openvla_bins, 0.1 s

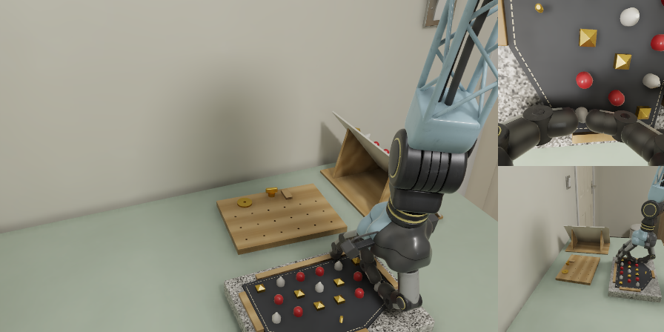R 222 206 813, -5 77 64, -36 -61 71, 6, tips 0 -15 157, 30 95 176, 0 15 160, -30 96 176. Camera 640, 0 -86 -52

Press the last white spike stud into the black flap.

128 127 127 128 128 128 8 128 125 129 128 128 128 128 133 130 128 128 128
